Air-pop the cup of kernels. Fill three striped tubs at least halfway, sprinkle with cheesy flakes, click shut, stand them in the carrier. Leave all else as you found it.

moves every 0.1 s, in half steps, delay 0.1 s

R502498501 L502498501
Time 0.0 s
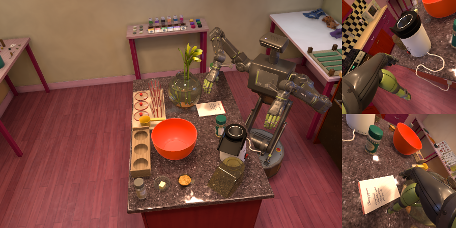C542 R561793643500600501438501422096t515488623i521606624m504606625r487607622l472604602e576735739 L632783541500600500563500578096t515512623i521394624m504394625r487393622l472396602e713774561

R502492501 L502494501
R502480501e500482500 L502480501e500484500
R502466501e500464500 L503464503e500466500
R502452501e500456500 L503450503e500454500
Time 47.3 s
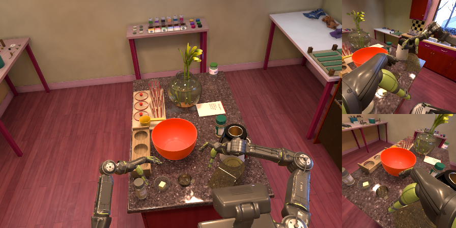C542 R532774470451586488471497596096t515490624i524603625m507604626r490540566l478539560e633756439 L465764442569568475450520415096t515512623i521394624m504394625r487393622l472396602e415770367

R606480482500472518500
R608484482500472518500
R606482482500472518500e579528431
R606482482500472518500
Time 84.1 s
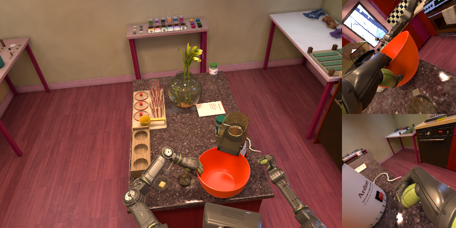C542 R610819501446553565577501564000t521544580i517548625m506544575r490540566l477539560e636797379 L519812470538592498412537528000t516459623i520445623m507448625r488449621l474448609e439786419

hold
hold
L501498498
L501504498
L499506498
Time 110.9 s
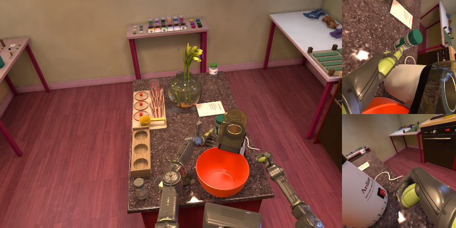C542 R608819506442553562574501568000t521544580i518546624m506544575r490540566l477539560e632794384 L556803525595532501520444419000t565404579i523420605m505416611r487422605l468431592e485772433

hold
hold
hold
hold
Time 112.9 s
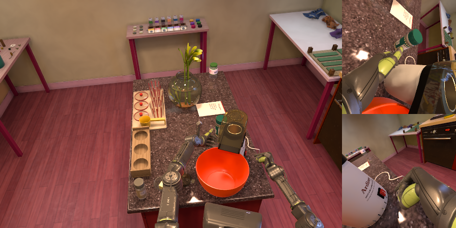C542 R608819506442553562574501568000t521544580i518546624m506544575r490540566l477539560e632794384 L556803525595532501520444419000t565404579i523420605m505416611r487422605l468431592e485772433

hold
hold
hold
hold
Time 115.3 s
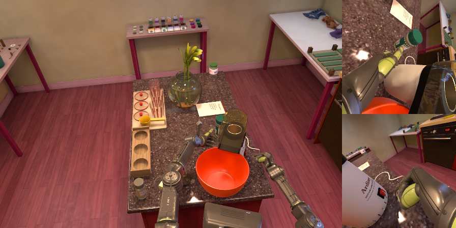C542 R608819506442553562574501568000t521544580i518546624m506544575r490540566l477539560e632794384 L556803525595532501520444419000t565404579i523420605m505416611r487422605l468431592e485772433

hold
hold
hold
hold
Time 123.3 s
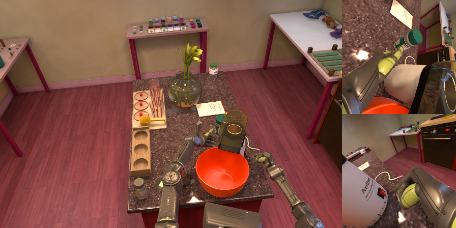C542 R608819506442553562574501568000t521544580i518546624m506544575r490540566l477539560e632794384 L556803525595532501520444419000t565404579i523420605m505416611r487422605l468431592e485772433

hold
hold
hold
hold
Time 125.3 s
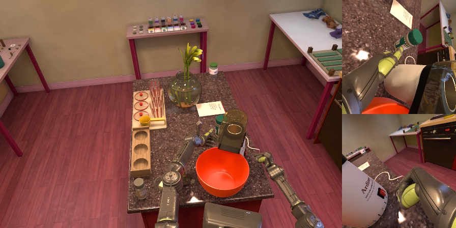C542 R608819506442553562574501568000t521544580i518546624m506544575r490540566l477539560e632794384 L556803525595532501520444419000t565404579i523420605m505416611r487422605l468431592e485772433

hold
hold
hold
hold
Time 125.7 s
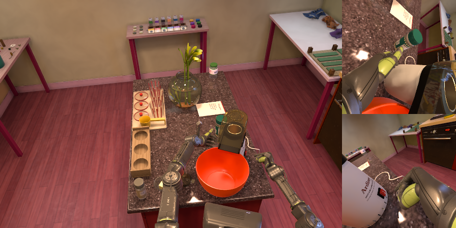C542 R608819506442553562574501568000t521544580i518546624m506544575r490540566l477539560e632794384 L556803525595532501520444419000t565404579i523420605m505416611r487422605l468431592e485772433

hold
hold
hold
hold
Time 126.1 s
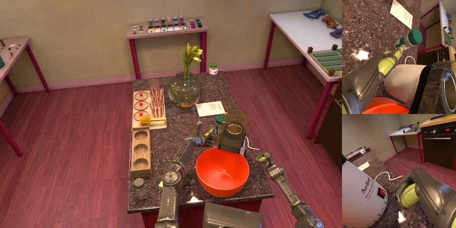C542 R608819506442553562574501568000t521544580i518546624m506544575r490540566l477539560e632794384 L556803525595532501520444419000t565404579i523420605m505416611r487422605l468431592e485772433

hold
hold
hold
hold
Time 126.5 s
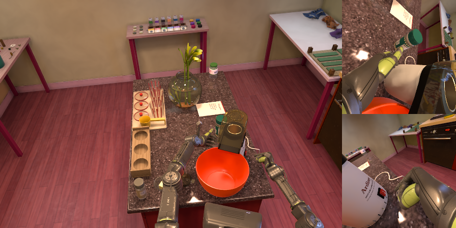C542 R608819506442553562574501568000t521544580i518546624m506544575r490540566l477539560e632794384 L556803525595532501520444419000t565404579i523420605m505416611r487422605l468431592e485772433

hold
hold
hold
hold
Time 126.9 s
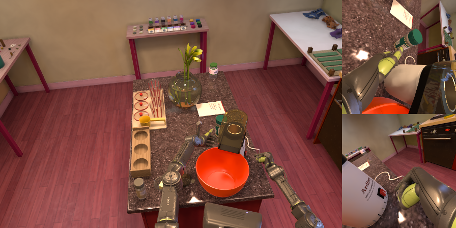C542 R608819506442553562574501568000t521544580i518546624m506544575r490540566l477539560e632794384 L556803525595532501520444419000t565404579i523420605m505416611r487422605l468431592e485772433

hold
hold
hold
hold
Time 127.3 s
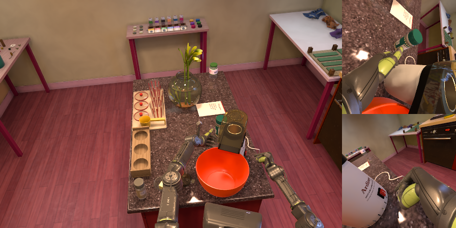C542 R608819506442553562574501568000t521544580i518546624m506544575r490540566l477539560e632794384 L556803525595532501520444419000t565404579i523420605m505416611r487422605l468431592e485772433

hold
hold
hold
hold
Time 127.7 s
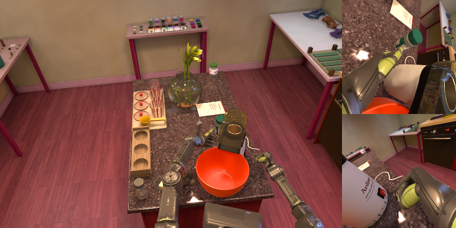C542 R608819506442553562574501568000t521544580i518546624m506544575r490540566l477539560e632794384 L556803525595532501520444419000t565404579i523420605m505416611r487422605l468431592e485772433

hold
hold
hold
hold
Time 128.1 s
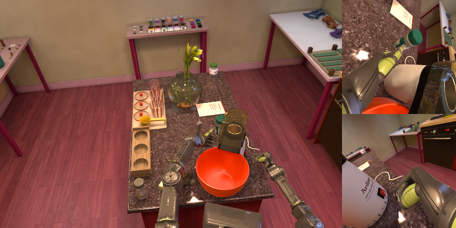C542 R608819506442553562574501568000t521544580i518546624m506544575r490540566l477539560e632794384 L556803525595532501520444419000t565404579i523420605m505416611r487422605l468431592e485772433

hold
hold
hold
hold
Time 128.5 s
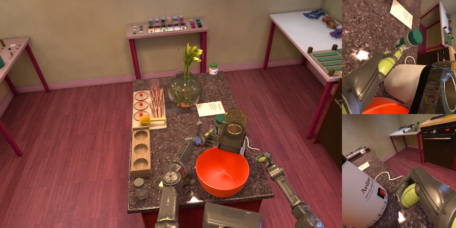C542 R608819506442553562574501568000t521544580i518546624m506544575r490540566l477539560e632794384 L556803525595532501520444419000t565404579i523420605m505416611r487422605l468431592e485772433

hold
hold
hold
hold
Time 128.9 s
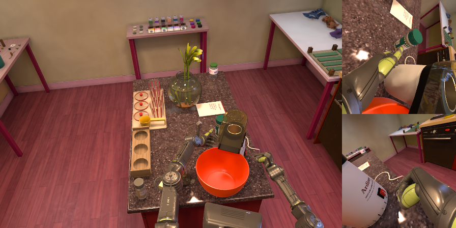C542 R608819506442553562574501568000t521544580i518546624m506544575r490540566l477539560e632794384 L556803525595532501520444419000t565404579i523420605m505416611r487422605l468431592e485772433

hold
hold
hold
hold
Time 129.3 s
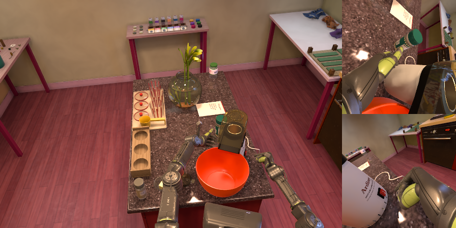C542 R608819506442553562574501568000t521544580i518546624m506544575r490540566l477539560e632794384 L556803525595532501520444419000t565404579i523420605m505416611r487422605l468431592e485772433

hold
hold
hold
hold
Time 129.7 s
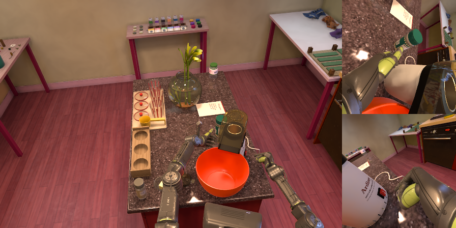C542 R608819506442553562574501568000t521544580i518546624m506544575r490540566l477539560e632794384 L556803525595532501520444419000t565404579i523420605m505416611r487422605l468431592e485772433

hold
hold
hold
hold
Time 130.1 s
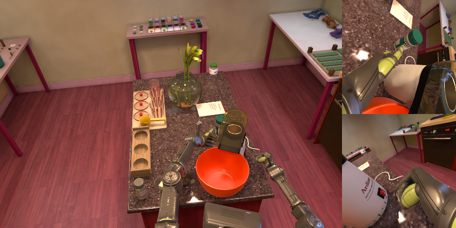C542 R608819506442553562574501568000t521544580i518546624m506544575r490540566l477539560e632794384 L556803525595532501520444419000t565404579i523420605m505416611r487422605l468431592e485772433

hold
hold
hold
hold
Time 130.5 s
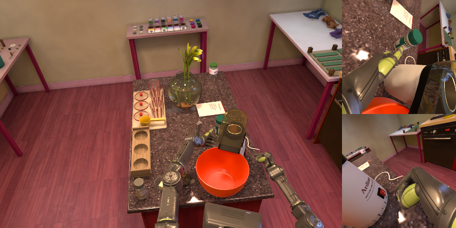C542 R608819506442553562574501568000t521544580i518546624m506544575r490540566l477539560e632794384 L556803525595532501520444419000t565404579i523420605m505416611r487422605l468431592e485772433

hold
hold
hold
hold
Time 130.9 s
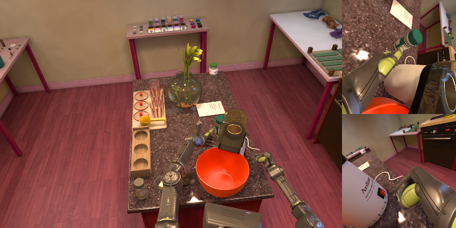C542 R608819506442553562574501568000t521544580i518546624m506544575r490540566l477539560e632794384 L556803525595532501520444419000t565404579i523420605m505416611r487422605l468431592e485772433

hold
hold
hold
hold
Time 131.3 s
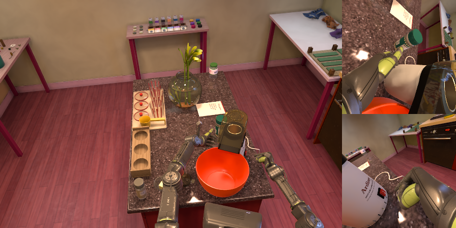C542 R608819506442553562574501568000t521544580i518546624m506544575r490540566l477539560e632794384 L556803525595532501520444419000t565404579i523420605m505416611r487422605l468431592e485772433

hold
hold
hold
hold
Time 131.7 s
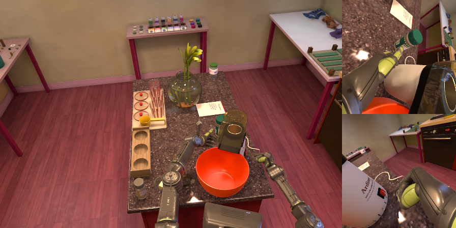C542 R608819506442553562574501568000t521544580i518546624m506544575r490540566l477539560e632794384 L556803525595532501520444419000t565404579i523420605m505416611r487422605l468431592e485772433

hold
hold
hold
hold
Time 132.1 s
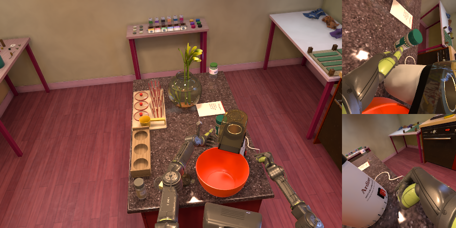C542 R608819506442553562574501568000t521544580i518546624m506544575r490540566l477539560e632794384 L556803525595532501520444419000t565404579i523420605m505416611r487422605l468431592e485772433

hold
hold
hold
hold
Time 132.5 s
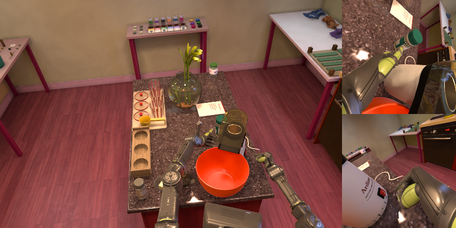C542 R608819506442553562574501568000t521544580i518546624m506544575r490540566l477539560e632794384 L556803525595532501520444419000t565404579i523420605m505416611r487422605l468431592e485772433

hold
hold
hold
hold
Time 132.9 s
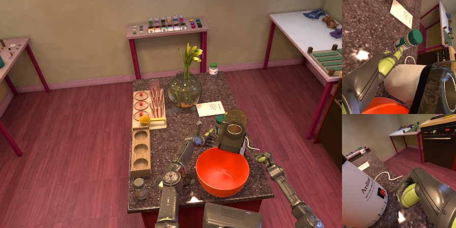C542 R608819506442553562574501568000t521544580i518546624m506544575r490540566l477539560e632794384 L556803525595532501520444419000t565404579i523420605m505416611r487422605l468431592e485772433

hold
hold
hold
hold
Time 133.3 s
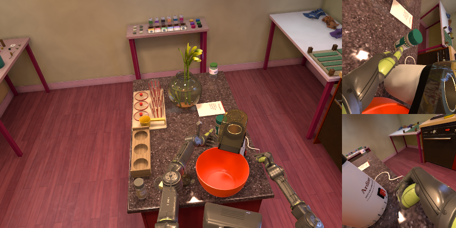C542 R608819506442553562574501568000t521544580i518546624m506544575r490540566l477539560e632794384 L556803525595532501520444419000t565404579i523420605m505416611r487422605l468431592e485772433

hold
hold
hold
hold
